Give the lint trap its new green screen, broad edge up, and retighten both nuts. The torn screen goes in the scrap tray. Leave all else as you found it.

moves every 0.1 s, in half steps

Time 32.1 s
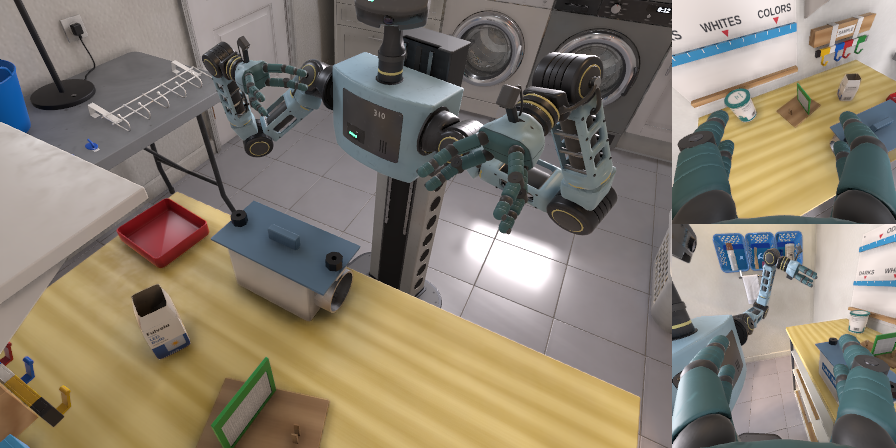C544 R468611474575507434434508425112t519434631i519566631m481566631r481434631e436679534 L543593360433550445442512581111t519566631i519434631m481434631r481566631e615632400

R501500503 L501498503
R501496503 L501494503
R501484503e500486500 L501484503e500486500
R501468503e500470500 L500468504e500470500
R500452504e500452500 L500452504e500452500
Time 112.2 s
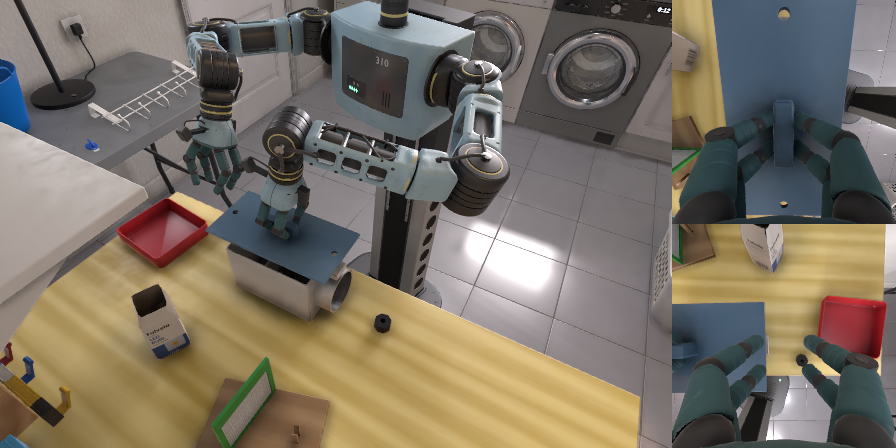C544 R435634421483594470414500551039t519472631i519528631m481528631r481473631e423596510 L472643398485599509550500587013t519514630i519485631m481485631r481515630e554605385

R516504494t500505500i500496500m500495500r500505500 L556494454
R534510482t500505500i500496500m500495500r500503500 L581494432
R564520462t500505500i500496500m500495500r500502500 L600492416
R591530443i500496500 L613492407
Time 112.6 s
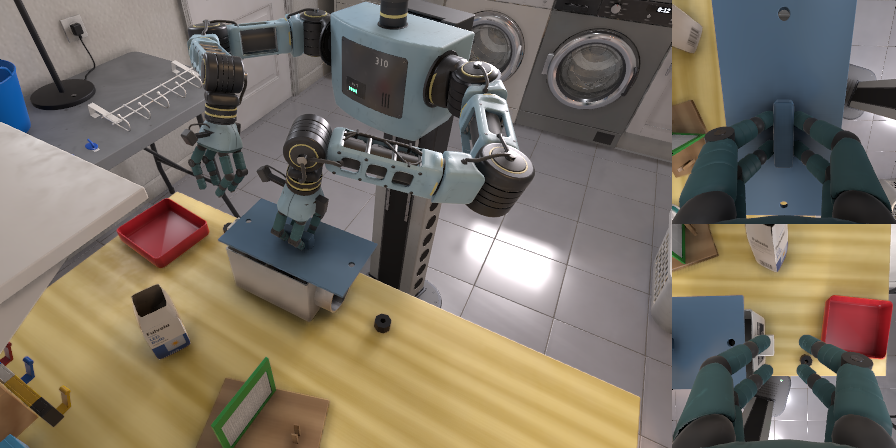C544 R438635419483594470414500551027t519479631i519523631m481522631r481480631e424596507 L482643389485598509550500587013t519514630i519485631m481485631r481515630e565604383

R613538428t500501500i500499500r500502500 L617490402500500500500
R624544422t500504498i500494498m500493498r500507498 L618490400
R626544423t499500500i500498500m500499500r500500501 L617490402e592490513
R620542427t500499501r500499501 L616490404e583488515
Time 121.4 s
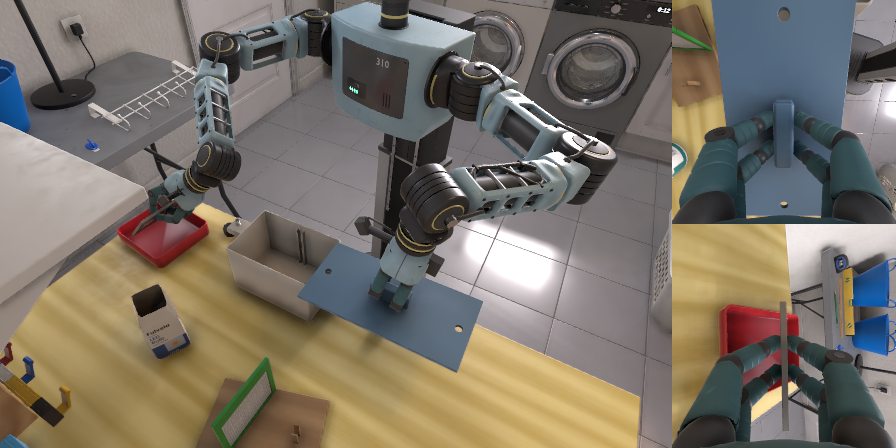C544 R400658427427567511443430543001t519492631i519508631m481509630r481492631e432599494 L521641355485598509550500587013t519514630i519485631m481485631r481515630e595601388

hold
hold
hold
R491508511503500503500
R478520521505500509500
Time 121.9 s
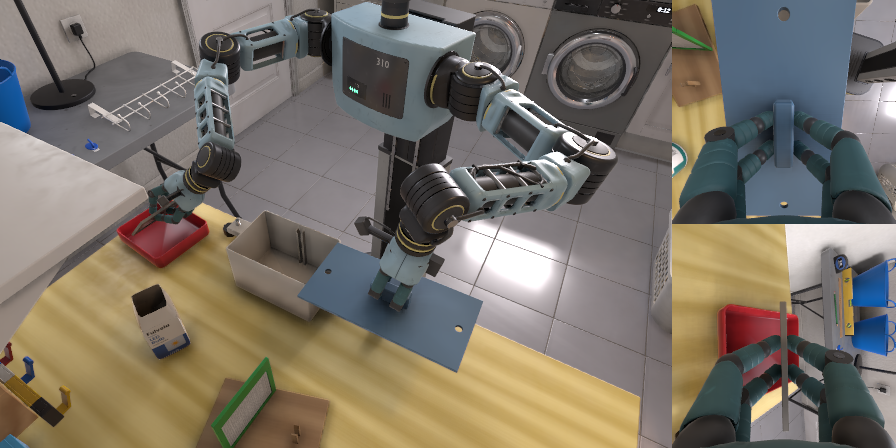C544 R399659427426566511443430543001t519492631i519508631m481509630r481492631e432599494 L521641355485598509550500587013t519514630i519485631m481485631r481515630e595601388

R465536533508500512500
R455546540509500515500
R458552537508500512500
R468550530
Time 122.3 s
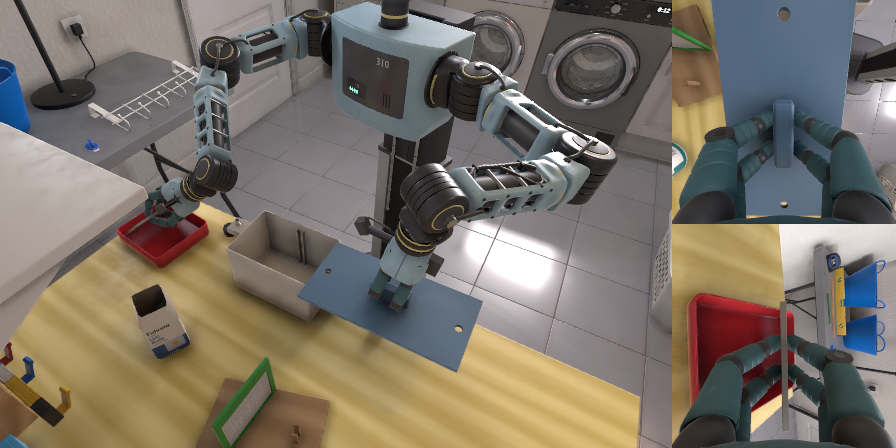C544 R392666432422561514448424540001t519492631i519508631m481509630r481492631e431603496 L521641355485598509550500587013t519514630i519485631m481485631r481515630e595601388

R481542520
R490530513501500503500
hold
R500508506
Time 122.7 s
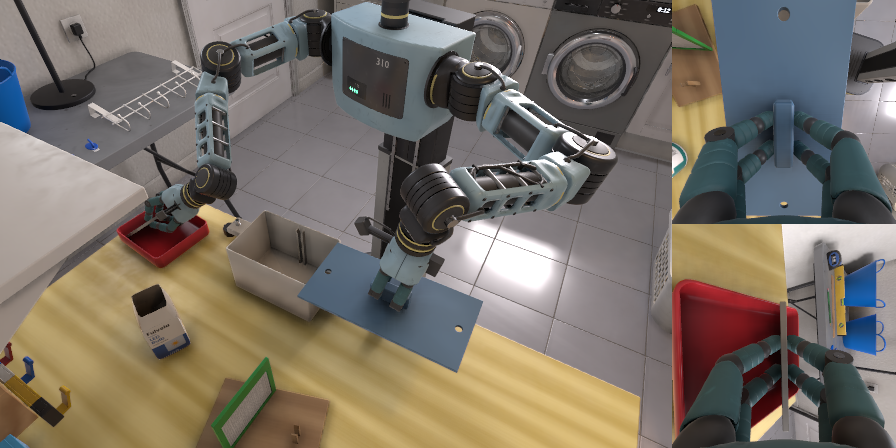C544 R391671434421559515450423539001t519492631i519508631m481509630r481492631e431605496 L521641355485598509550500587013t519514630i519485631m481485631r481515630e595601388

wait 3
Rt500508496i500485492m500486493r500514493
Rt500503499i500495498m500495498r500505498
Rt500499500i500501500m500501500r500499500
Rt500497500i500503500m500503500r500497500
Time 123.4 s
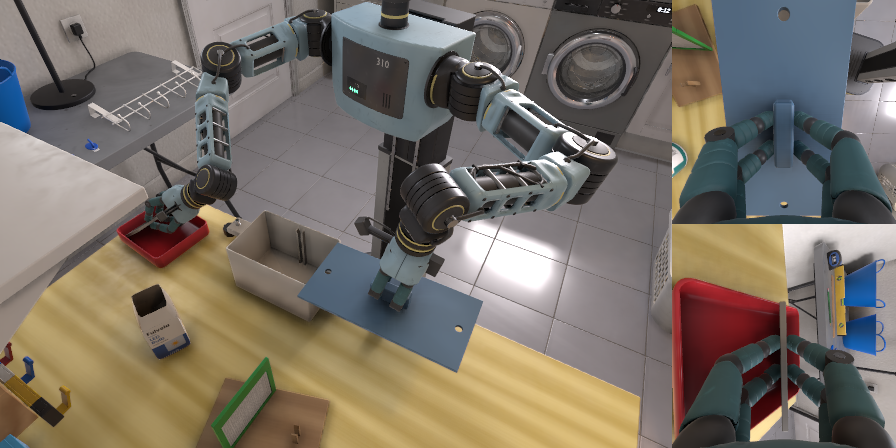C544 R391671434421559515450423539003t519490631i519509631m481510631r481491631e431606496 L521641355485598509550500587013t519514630i519485631m481485631r481515630e595601388

Rt500495500i500505500m500505500r500495500
Rt500494500i500506500m500506500r500494500
Rt500496500m500504500
hold
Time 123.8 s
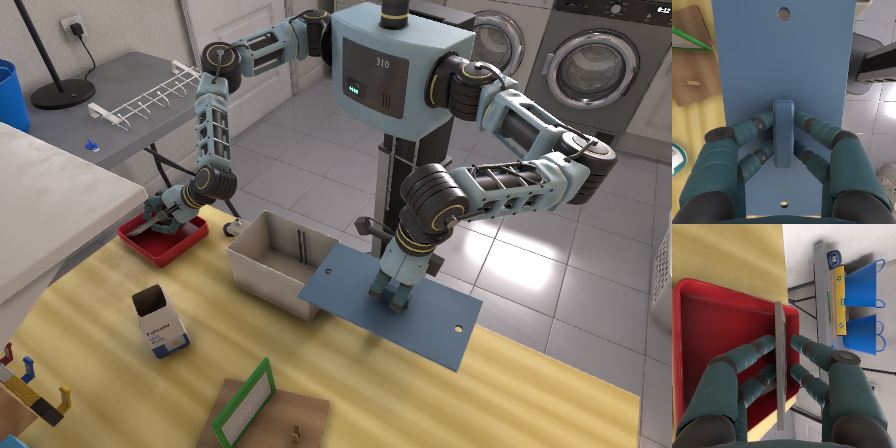C544 R391671434421559515450423539015t519484631i519515631m481515631r481485631e431606496 L521641355485598509550500587013t519514630i519485631m481485631r481515630e595601388

R502498501
R518500488
R539498475
R558488461
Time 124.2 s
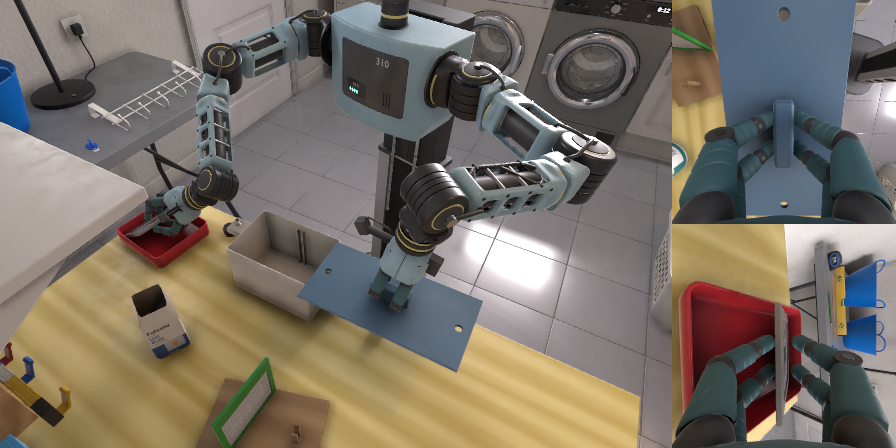C544 R393671432421559515450423539016t519483631i519516631m481516631r481484631e432606494 L521640355485598509550500587013t519514630i519485631m481485631r481515630e595601388

R564472457 L501496503
R555448462
R539432475
R523442488
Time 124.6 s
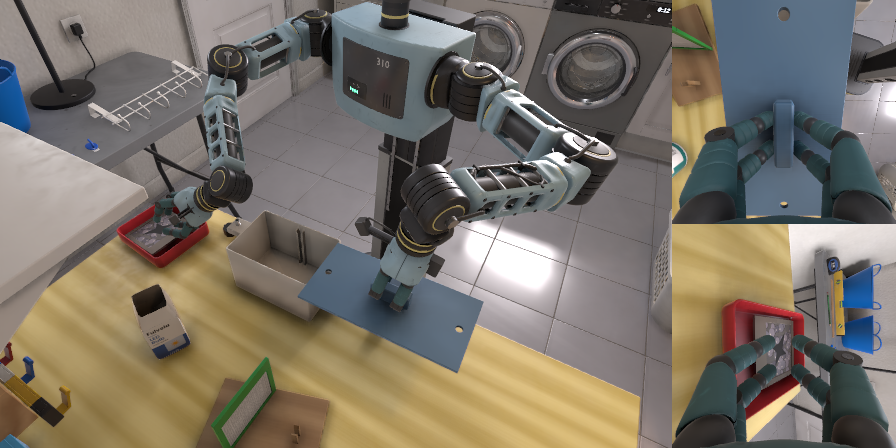C544 R401665426421559515450423539016t519484631i519516631m481516631r481484631e436604489 L521641355485598509550500587013t519514630i519485631m481485631r481515630e595601388

R510464498
hold
hold
hold
